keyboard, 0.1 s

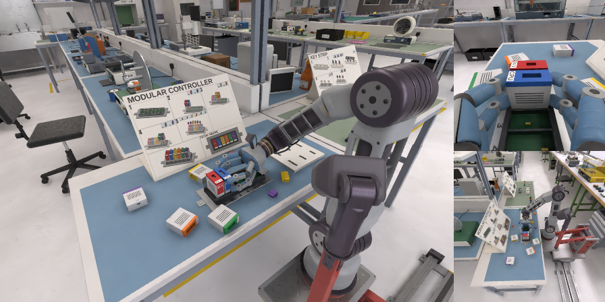R -21 464 552, -79 26 -55, -57 1 82, 53, tips 18 -35 146, 18 34 146, -18 34 146, -18 -35 146. Base. Camera 520, -2 55 83, 100 4 0

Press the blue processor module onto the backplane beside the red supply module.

> z2 thumb 0 -2 0
